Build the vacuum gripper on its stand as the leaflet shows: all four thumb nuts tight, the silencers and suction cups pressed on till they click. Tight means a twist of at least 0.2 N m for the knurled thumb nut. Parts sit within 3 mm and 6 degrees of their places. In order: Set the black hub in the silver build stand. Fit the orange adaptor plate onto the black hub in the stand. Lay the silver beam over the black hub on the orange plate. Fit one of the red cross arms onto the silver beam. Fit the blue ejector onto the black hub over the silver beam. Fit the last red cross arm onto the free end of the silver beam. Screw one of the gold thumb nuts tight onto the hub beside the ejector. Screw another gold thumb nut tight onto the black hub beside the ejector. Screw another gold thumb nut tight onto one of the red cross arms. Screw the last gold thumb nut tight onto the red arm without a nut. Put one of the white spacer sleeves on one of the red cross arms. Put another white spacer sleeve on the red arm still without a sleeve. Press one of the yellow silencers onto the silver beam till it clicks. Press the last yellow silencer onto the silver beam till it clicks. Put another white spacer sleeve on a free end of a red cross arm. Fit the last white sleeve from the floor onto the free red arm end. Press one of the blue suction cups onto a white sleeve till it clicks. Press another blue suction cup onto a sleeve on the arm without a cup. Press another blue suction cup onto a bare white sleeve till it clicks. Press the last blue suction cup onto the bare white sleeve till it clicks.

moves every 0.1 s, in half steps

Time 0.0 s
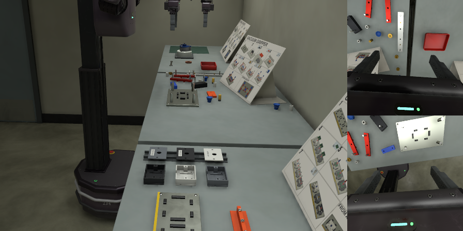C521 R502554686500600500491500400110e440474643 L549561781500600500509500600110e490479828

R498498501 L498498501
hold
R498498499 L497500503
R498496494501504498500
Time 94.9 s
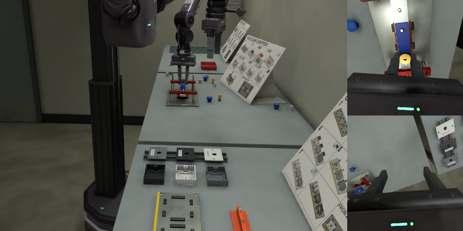C521 R536561561500600500462500407079e462483563 L514616669500600500406500533022e538489711

L498500501499608498500
L498500501500608500500
L498500501500608500500e478478479
L498500501499608498500
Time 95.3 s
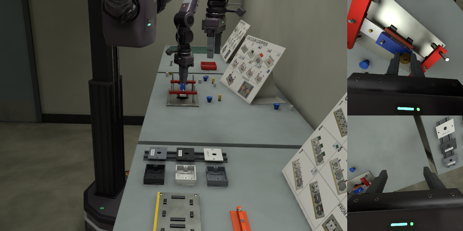C521 R536561561500600500462500407079e462483563 L514616669500600500461500592022e533484706

L498500501499606498500
L499500503500598500510
L499500503500554500509
L499500503498500501500e496498497
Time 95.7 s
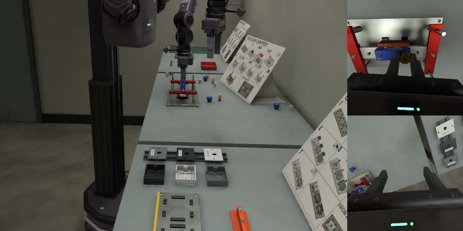C521 R536561561500600500462500407079e462483563 L514616669500600500513500599022e529480703

L499500503498448501500e510508506
L499500503500410500500
L498498501500394500500
L498498501500392500500
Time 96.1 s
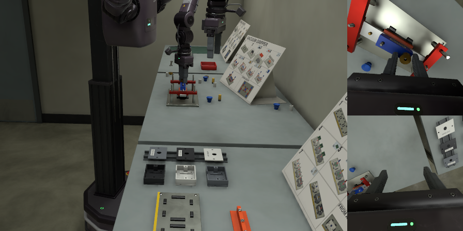C521 R536561561500600500462500407079e462482563 L514616669500600500448500586031e533483706

L499500503500392500500
L497500504500392500500e520522517
L497500504500392500500
L499498503500392500500
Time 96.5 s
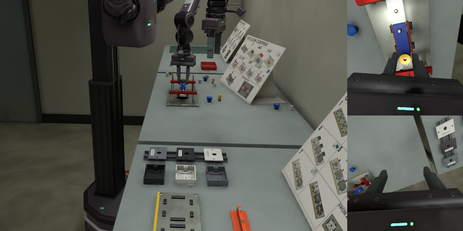C521 R536561561500600500462500407079e462482563 L514616669500600500402500519031e538488710

L499500503500392500500
L499500503500394500500e516524514
L499500503500392500500
L498498501500392500500
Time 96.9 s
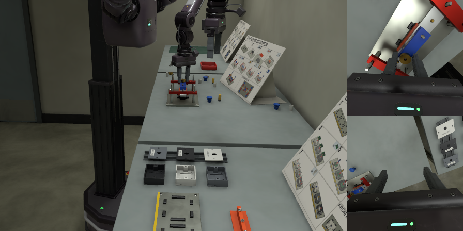C521 R536561561500600500462500407079e462482563 L514616669500600500419500441031e542494715

L498498501500392500500e513524513
L499500503500392500500
L497500504500394500500
L499500503500394500500e510524511
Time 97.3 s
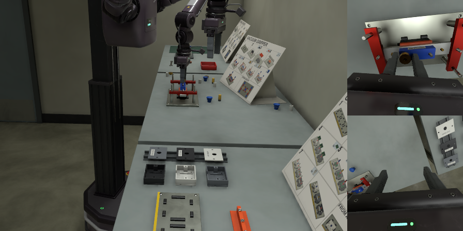C521 R536561561500600500462500407079e462482563 L514616669500600500488500401031e545500718

L499500503500392500500
L498498501500392500500
L498498501500392500500e510526511
L499500503500392500500
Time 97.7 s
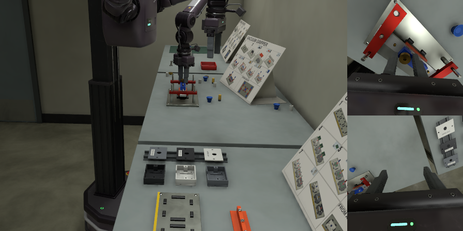C521 R536561561500600500462500407079e462482563 L514616669500600500566500425031e547505721

L497500504500392500500e507522510
L497500504500392500500
L498498501500392500500
L498498501500394500500e507522510
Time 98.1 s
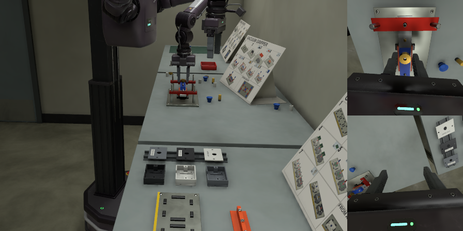C521 R536561561500600500462500407079e462482562 L514616669500600500600500498031e549511723

L499500503498394501500
L499500503500400500469e504518509
L499500503500432500500
L497500504500468500500
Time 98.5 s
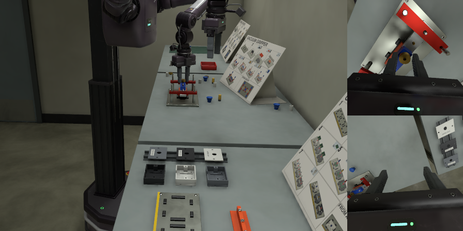C521 R536561561500600500462500407079e462482562 L514616669500600500583500556031e550515724

hold
L498498501500498500500
hold
hold
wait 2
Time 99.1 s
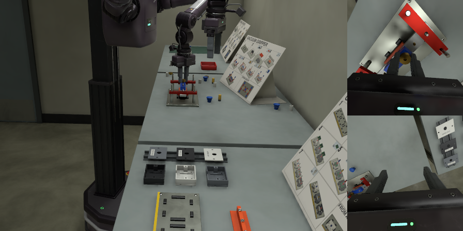C521 R536561561500600500462500407079e462482563 L514616669500600500582500558022e550515725

L499500503500516500500
L499500503500538500500
L499500503500568500500e497484495
L498500501500594500500
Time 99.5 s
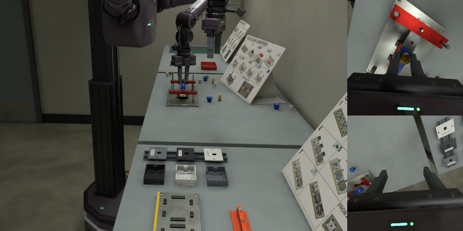C521 R536561561500600500462500407079e462482562 L514616669500600500595500531022e550513724

L498500501499604498500
L499500503499606498500e493476490
L498500501500608500500
L498500501499608498500
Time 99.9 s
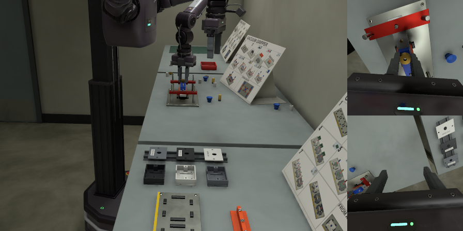C521 R536562561500600500462500407079e462483563 L514616669500600500588500452022e548508722

L498500501499608498500e492472488
L498500501499606498500
L498500501499606498500
L499500503499608498500e491478487
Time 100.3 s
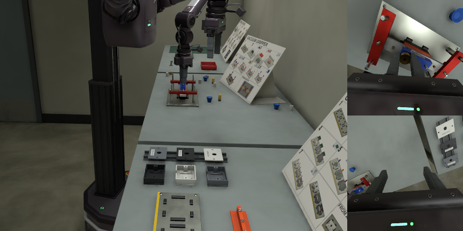C521 R536561561500600500462500407079e462483563 L514616669500600500525500403022e546503719

L499500503499608498500
L499500503499608498500e488474486
L496500502500606500500
L496500502500606500500
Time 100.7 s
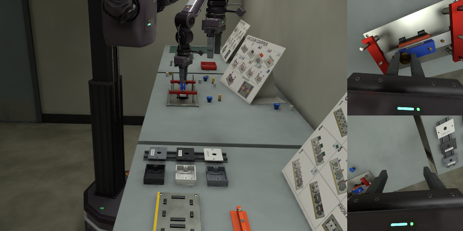C521 R536561561500600500462500407079e462482562 L514616669500600500446500416022e544497716

L499500503499608498500e484474486
L499500503500608500500
L499500503500608500500
L499500503499606498500e484476481
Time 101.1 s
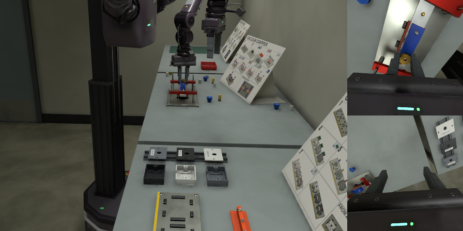C521 R536561561500600500462500407079e462483563 L514616669500600500401500483022e540492713

L499500503499606498500
L499500503500606500500
L499498503500608500500e477474480
L499498503499608498500
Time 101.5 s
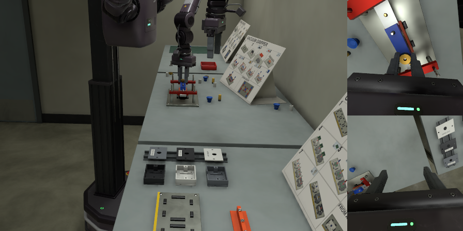C521 R536562561500600500462500407079e462483563 L514616669500600500420500560022e536486708

L498498501499606498500
L498498501500606500500
L498498501500608500500
L499498503499598498510e473480478
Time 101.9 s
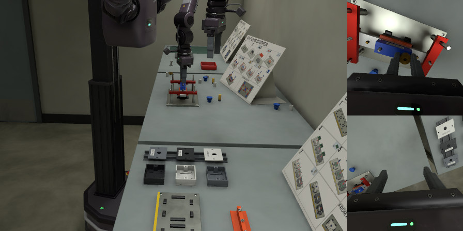C521 R536561561500600500462500407079e462483563 L514616669500600500490500600022e531482704

L499498503499554498509
L499498503500500500500
L499498503500448500500
L499500503500410500500
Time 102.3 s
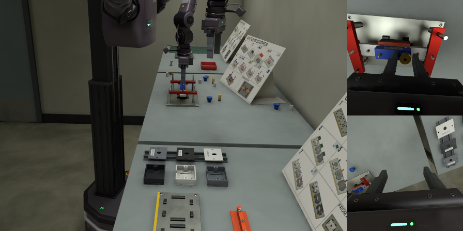C521 R536561561500600500462500407079e462482563 L514616669500600500496500600031e530481703

L499500503500394500500
L499500503499392498500e525522519
L499500503499392498500
L496498502498392501500
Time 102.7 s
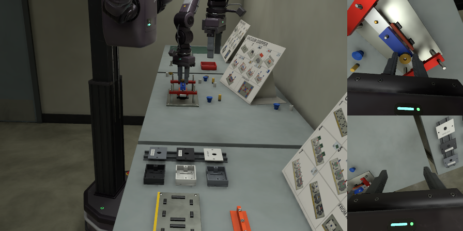C521 R536561561500600500462500407079e462482563 L514616669500600500424500566031e536486708

L498498501498392501500e519520520
L499500503500394500500
L499500503500392500500
L498500501500392500500
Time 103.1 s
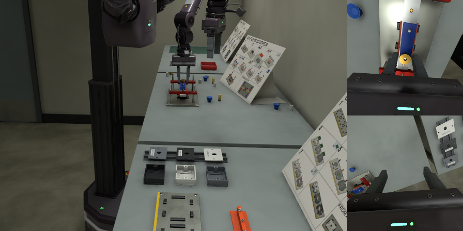C521 R536561561500600500462500407079e462483563 L514616669500600500401500488031e540492712

L499500503500394500500e516524514
L497500504500392500500
L497498504500392500500
L498498501500394500500e513526513
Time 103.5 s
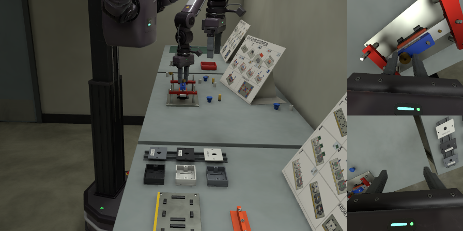C521 R536561561500600500462500407079e462482563 L514616669500600500441500419031e544497716

L499500503500394500500
L499500503500392500500e511524513
L498498501500392500500
L498500501500392500500e510526511
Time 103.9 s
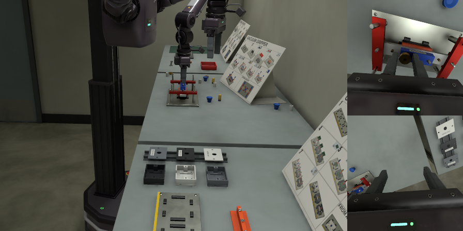C521 R536562561500600500462500407079e462483563 L514616669500600500520500402031e546503719

L499500503500392500500
L499500503500392500500e508522512
L497498504500392500500
L499498503500392500500
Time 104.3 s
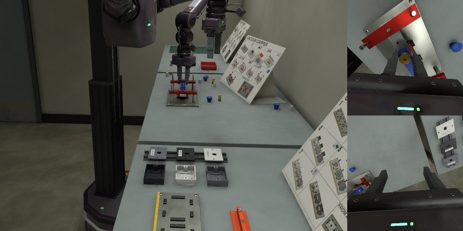C521 R536561561500600500462500407079e462483563 L514616669500600500586500448031e548508722

L498500501500394500500e507524510
L498500501500394500500
L499498503500392500500e505520511
L497500504500398500469
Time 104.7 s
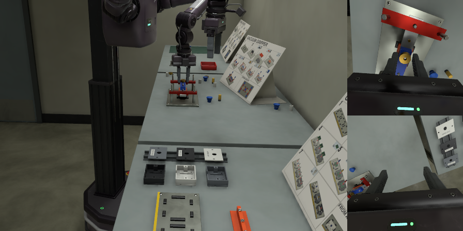C521 R536561561500600500462500407079e462482562 L514616669500600500596500528031e550513724

L496500502500432500500
L497500504500468500500
hold
hold
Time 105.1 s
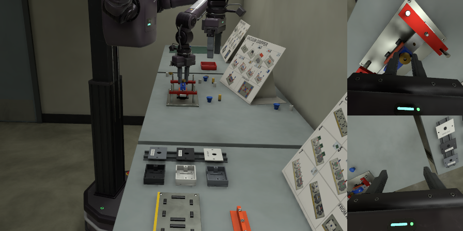C521 R536561561500600500462500407079e462482562 L514616669500600500582500557023e550516725

hold
hold
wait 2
L498500501499516498500
L498500501499538498500e499490498
